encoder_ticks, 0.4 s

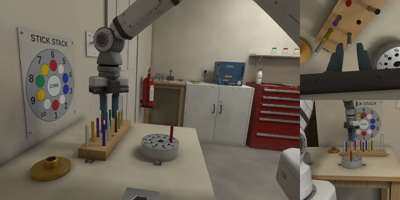R joints 6 39 86 0 55 35, 661 -62 115, 0 0 -100, -65 -76 0, 24. Torso joints 502. Camera 398 442 283, 25 -95 -20, -96 -26 5
2116,2488,3030,2050,2675,2441,24,502

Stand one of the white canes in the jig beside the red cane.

2116,2517,3038,2051,2635,2440,24,502
